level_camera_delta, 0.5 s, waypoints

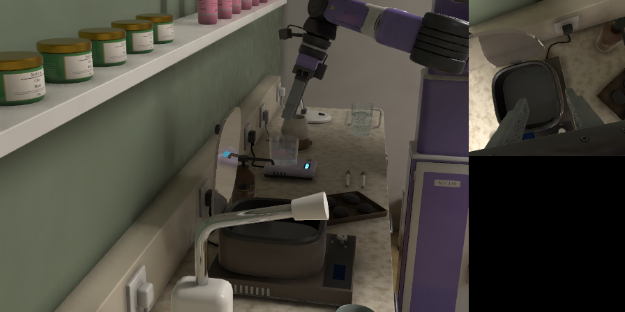R 133 360 1427, -32 94 -7, 21 14 97, 58. Camera 717, 0 31 95, 100 0 0

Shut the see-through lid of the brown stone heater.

R404437435497501515500
